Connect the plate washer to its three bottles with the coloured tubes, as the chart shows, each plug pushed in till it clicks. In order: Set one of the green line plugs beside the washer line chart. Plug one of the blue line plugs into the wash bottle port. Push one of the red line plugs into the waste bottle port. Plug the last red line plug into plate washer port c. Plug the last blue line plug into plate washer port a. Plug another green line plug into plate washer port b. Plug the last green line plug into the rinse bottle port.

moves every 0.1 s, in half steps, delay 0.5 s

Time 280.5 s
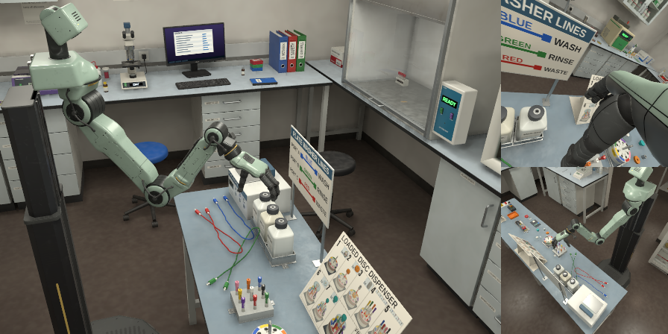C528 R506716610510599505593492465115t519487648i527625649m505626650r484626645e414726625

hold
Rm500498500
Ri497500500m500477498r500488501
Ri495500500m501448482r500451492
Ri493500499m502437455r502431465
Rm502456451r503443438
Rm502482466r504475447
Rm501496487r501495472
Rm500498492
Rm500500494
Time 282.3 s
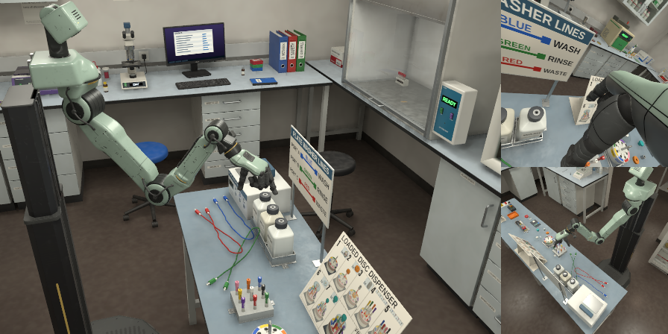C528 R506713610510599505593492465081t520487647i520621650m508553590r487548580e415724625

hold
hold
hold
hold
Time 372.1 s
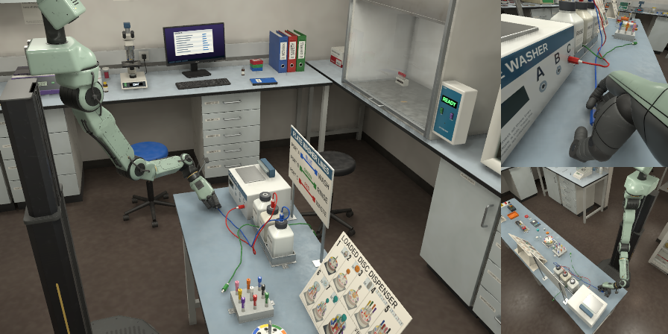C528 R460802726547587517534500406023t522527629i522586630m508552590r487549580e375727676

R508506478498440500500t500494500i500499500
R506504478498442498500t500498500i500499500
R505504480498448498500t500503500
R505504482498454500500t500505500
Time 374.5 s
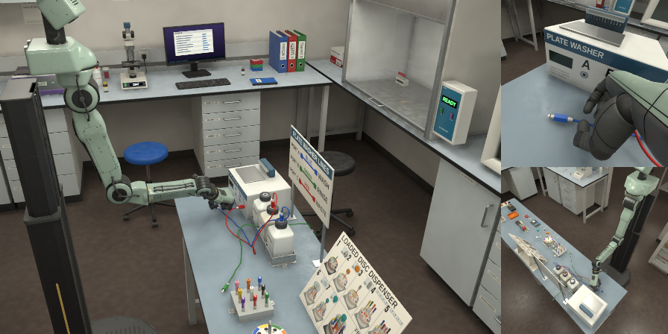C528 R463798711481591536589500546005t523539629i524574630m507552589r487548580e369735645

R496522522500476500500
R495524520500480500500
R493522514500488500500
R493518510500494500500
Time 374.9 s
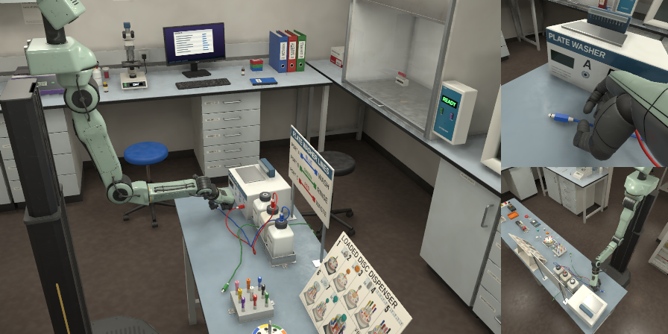C528 R463799712480591535587500549005t523539629i524574630m507552589r487548580e369735645

R493514508
R496508504
hold
hold
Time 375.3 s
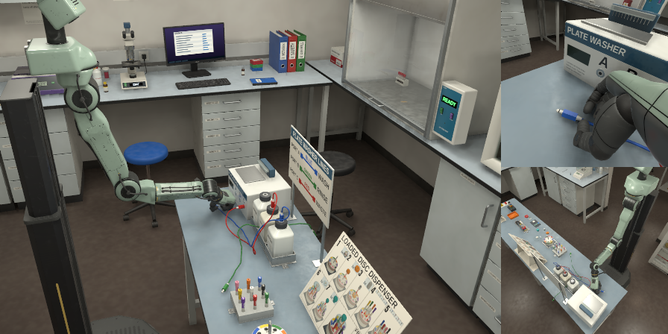C528 R462804716474591531578501563005t523539629i524574630m507552589r487548580e376733648

Rt499500500
Rt499504500i500496500
hold
Ri500496500
Rt500503500i500495500
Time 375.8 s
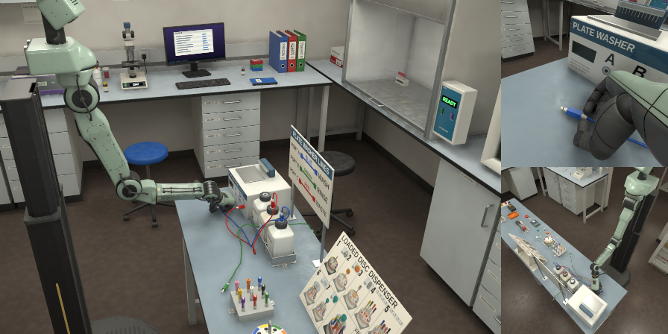C528 R461806717473591531577501564004t523540628i524574630m507552589r487548580e378733649

hold
Rt500498500i500498500
Rt500503499i501496498m500500499r500500499
Rt501509496i502491495m501500497r500500496
R500502500t502514493i503487492m501500496
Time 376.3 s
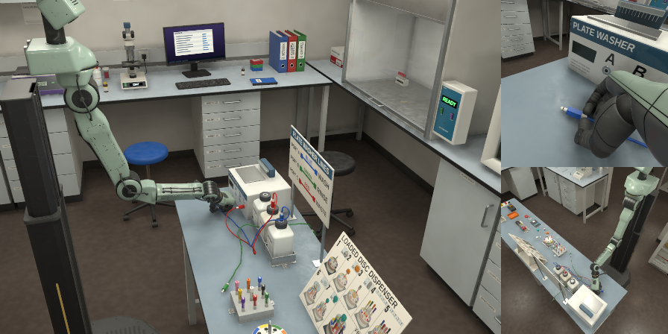C528 R461806717473591531577501564000t522543628i524570630m507552589r487548580e378733648

Rt501512494i502488493m500500496r500500496
Rt501511495i500490495m500500496r500500497
R500500502t500506498i498494498m500500496r500500497
R492486503m500500496r500501497
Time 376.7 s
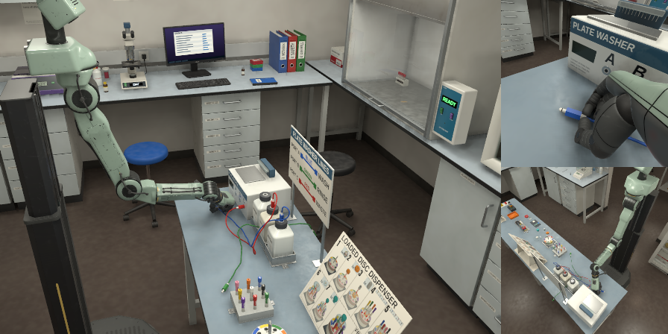C528 R461806717473591531577501564000t523544628i525567630m507552589r487548580e378733648

R481466507t501509496i501492496m500500496r500501497
R473448512500510500500t501506497i501494497m500500496r500501497
R469440514500522502500t502508496i502493496r500501497
R475456510498532504500t502509495i502491495m500501498
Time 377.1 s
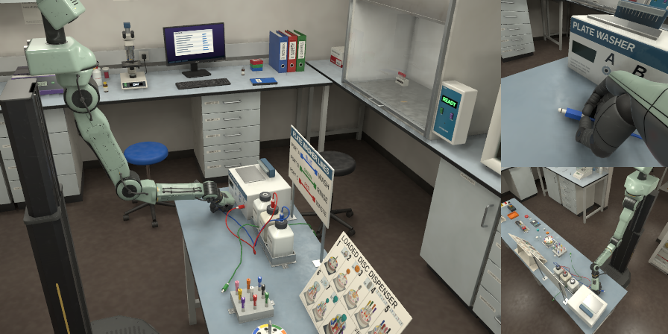C528 R461806717473591531577501564000t522546628i525565630m508552583r487548574e378733649

R490480505498542506500t502511495i502490494r500501498
R498496504498548506500t502512494i502488493m500502499r500502499
R502500502498548506500t502514493i502487493m500501499
R502500502498546504500i500487492
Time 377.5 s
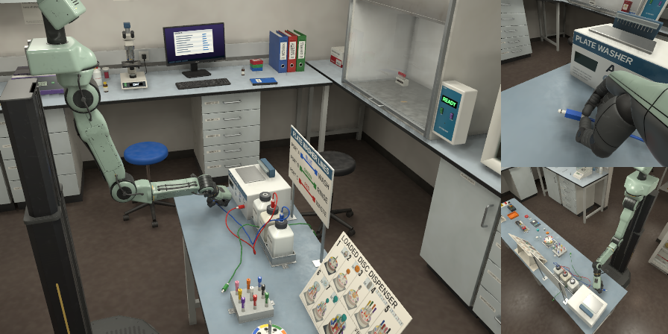C528 R457798719475591532580501560000t521546628i525565630m508552578r487550570e372735647

R500500502496546504500i499487492
R500500502496546504500t504514492
R502502502498546506500
R502502502498548506500
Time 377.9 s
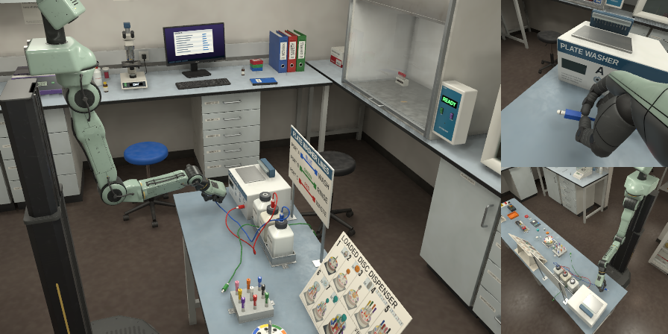C528 R454793720482591537593505535000t522546628i528565630m508553576r487551568e362736645

R502500504496550506500
R502500504496552506500
R502500504496556506500
R502502504496560506500
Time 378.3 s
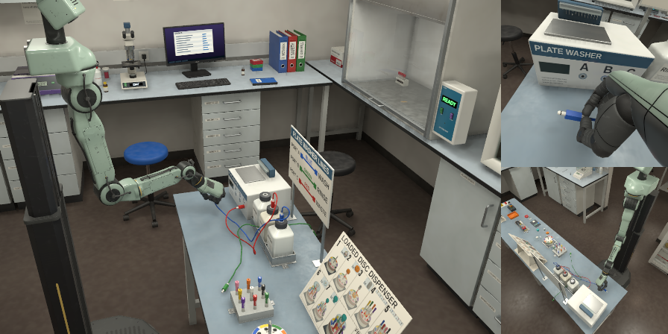C528 R455793721492592539600508501000t520546628i525565630m508554576r487552568e359737645

R502502506495564508500
R502500506495564510500
R504500506493564510500
R504502506493564510500
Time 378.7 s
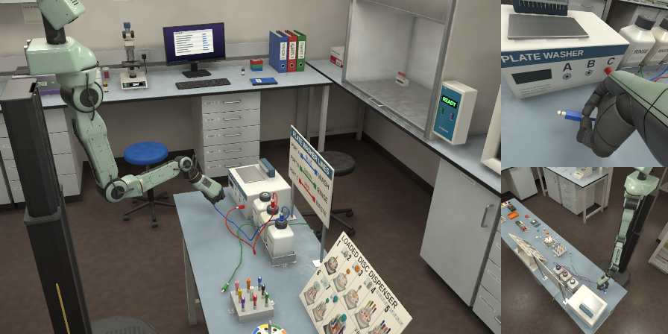C528 R456794721505592538590513458000t520546628i525565630m508554576r487552568e361736648

R511502511495560508500
R521500514495552508500
R531498514498532506500
R537498513498512504500
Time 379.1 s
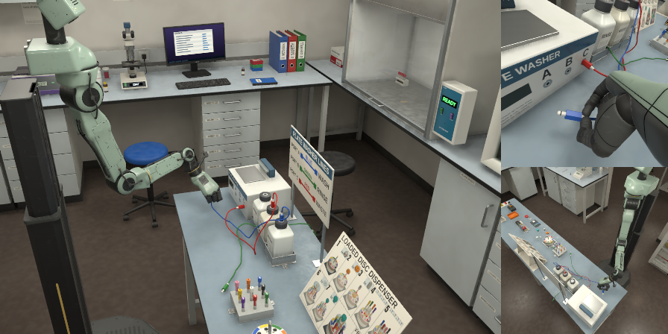C528 R457794722517594530560515421000t520546628i525565630m508554576r487552568e368734659

R524500508
hold
Rt504513493i503488493r500500499
Rt503509496i502492496
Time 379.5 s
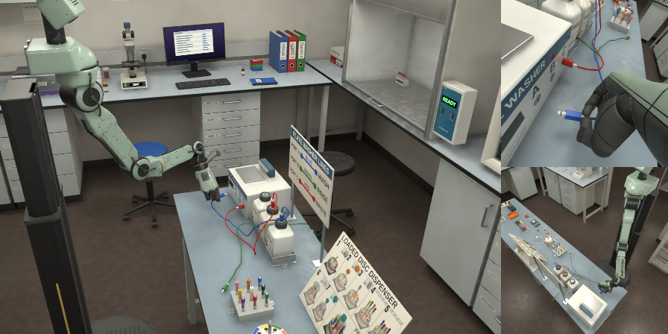C528 R461794724523595519522514403000t520546628i525565630m508554576r487552568e380726675

R500500500t502506497i501494497
Rt503506497
hold
Rt503507497
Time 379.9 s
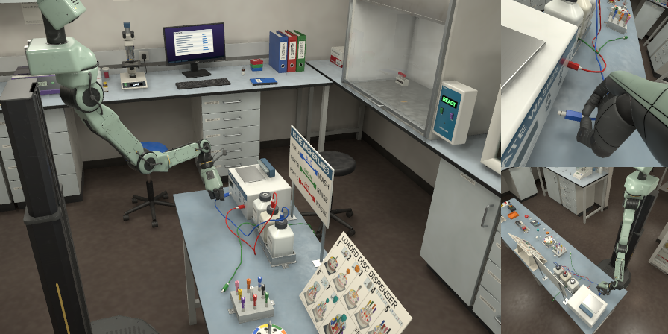C528 R465794725522596518520513403000t520546628i525565630m508554576r487552568e386721680

R504500500500506502500
R508500503500510504500
R510500505498512504500t503508497i502493496
R510500505498512504500t503507497
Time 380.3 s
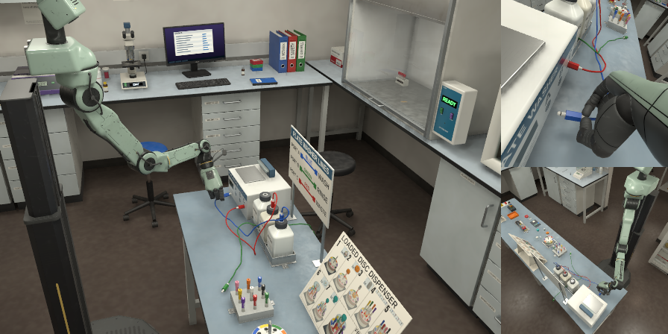C528 R465794725522596518520514403000t520546628i525565631m508554576r487552567e386721680

R510500503500512504500
R510500503500510504500i500493496
R510498503
R510498503500502502500
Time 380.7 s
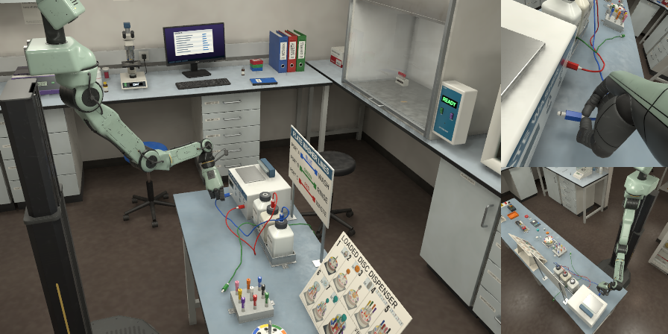C528 R466794725521596517515514402000t520546628i525565631m508554576r487552567e388720682

R510500503
R510500505
R506498502
R508498503t503508497
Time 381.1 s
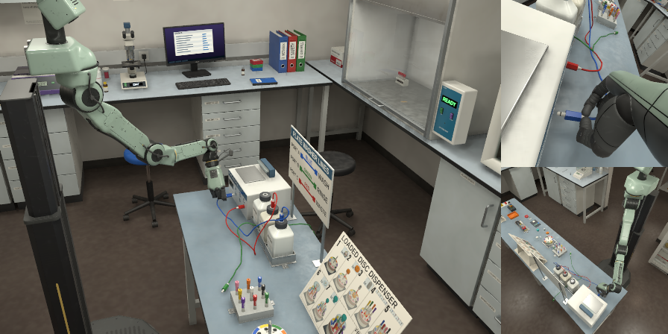C528 R468794726520597514506513401000t520546628i525565631m508554576r487552567e394715686

Rt503509496i502491495
Rt503510495i502490494
Rt504512494i503488493
Rt504513493i503487492
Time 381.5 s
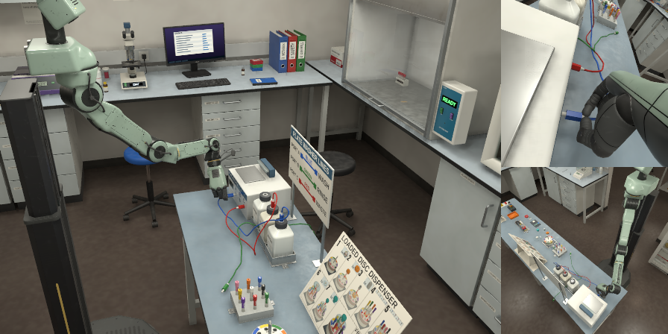C528 R470794726519597514506513401000t520546628i525565631m508554576r487552567e396712688

Rt504514492i501485491
hold
R504500502
R498498500
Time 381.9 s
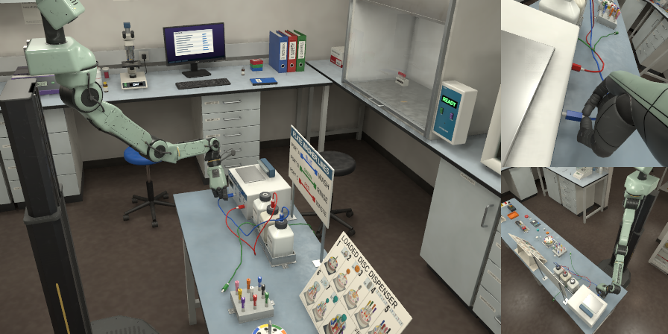C528 R470794726519597514506513401000t520546628i525565631m508554576r487552567e397711689

R492498497
R488500495
R488500495t504510495i502490494
Rt503506497i501493496
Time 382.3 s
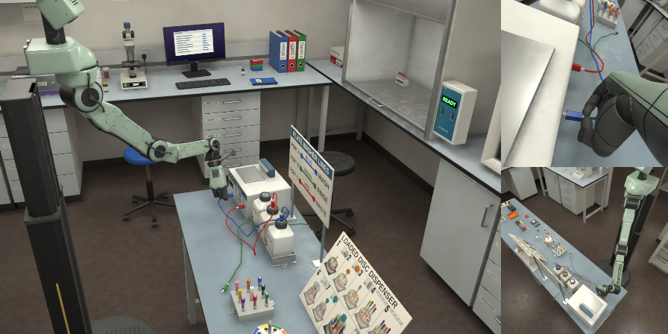C528 R470795726519597514506513401000t519547628i525565631m508554576r487552567e397711689

hold
hold
hold
R500498502498506502500
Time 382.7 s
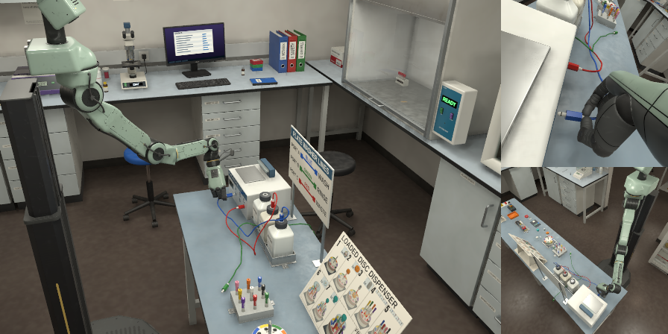C528 R468794726520597514506513401000t520547628i525565631m508554576r487552567e395713687

R502496504498510504500
R506496504500508502500t504507497
R508498503
R510500503
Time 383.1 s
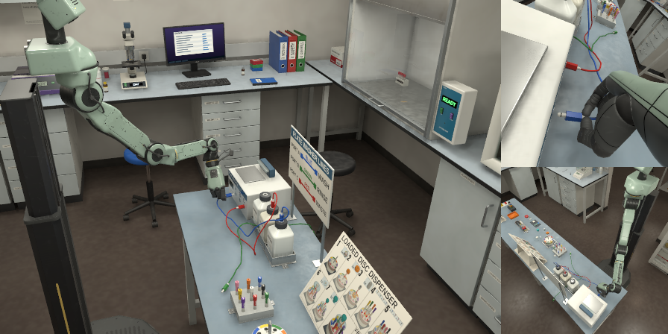C528 R468794726520597514506513401000t519546628i525565631m508554576r487552567e394714687

R510498503
R508498503
R504500502
hold
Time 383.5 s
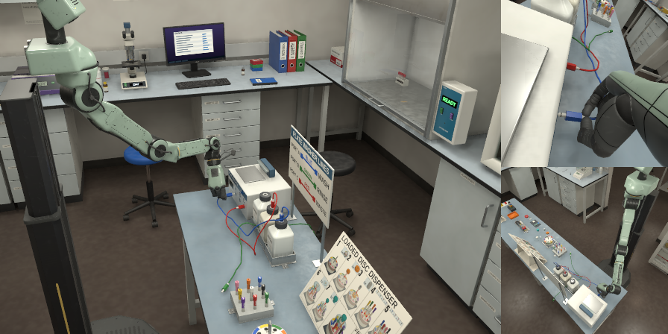C528 R468794726519597512501512401000t519546628i525565631m508554576r487552567e397711689

hold
R502500500
hold
R504500500
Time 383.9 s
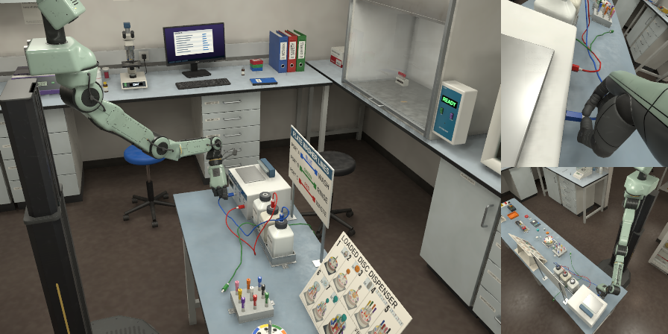C528 R470794727519597512501512401000t519546628i525565631m508554576r487552567e399709691

R510500505t504508496i502491495
R520498507t504510496i502490495
R525498510t504511495i502489494
R525498510t505512494i503487493
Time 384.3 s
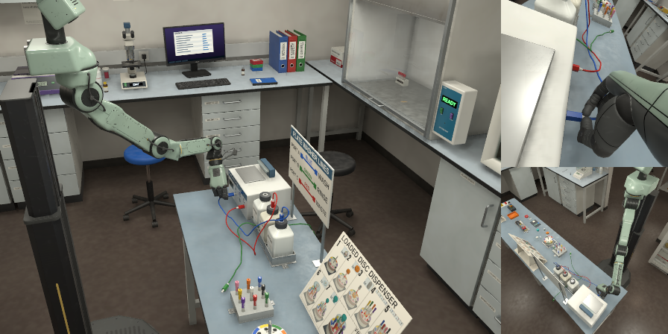C528 R470794727519597512501512401000t519546628i525565631m508554576r487552567e399708691

R523498510t506513493i503486492
R523496510t506514493i503485491
hold
hold
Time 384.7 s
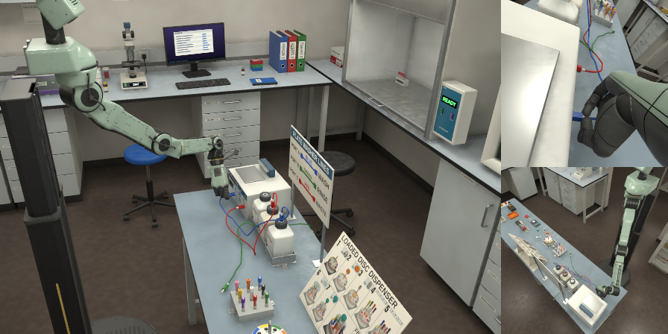C528 R472794727519598512500512401000t519547628i525566631m508554576r487552567e401706693

hold
R510498505
R506498502
R500498500
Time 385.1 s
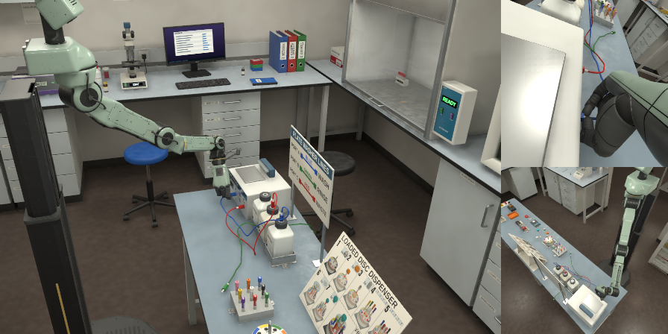C528 R474794728519598512500512401000t517548628i525566631m508554576r487552567e405700696

R496498500
R496500500
R494500498
hold
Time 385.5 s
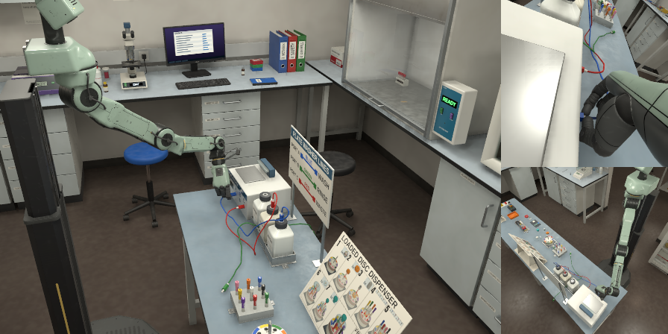C528 R474794728519597512500512401000t518549628i526566632m508554576r487552567e404701695

hold
R498500500i502484490r500500501
Rt505507495i501490493m500499503r500498503
R498500500t504495501i499503497m500499507r500498506
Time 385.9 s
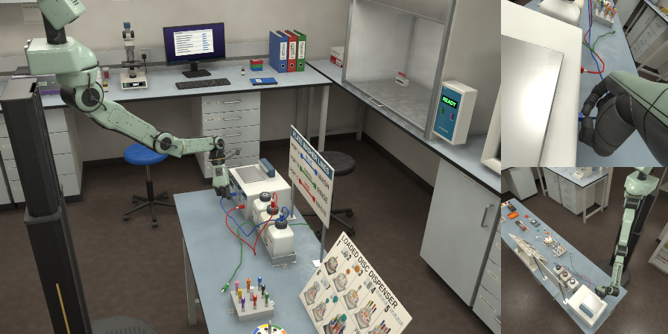C528 R473794728519597512500513401000t518548628i526566632m508554576r487552567e402704693

R498498500t503488501i498512499m500497510r500496509
R494480498t503487502i498514500m500499509r500497508
R490464493t502488502i498510501m500501507r500499506
R490462475500504498500t501495499i499503500
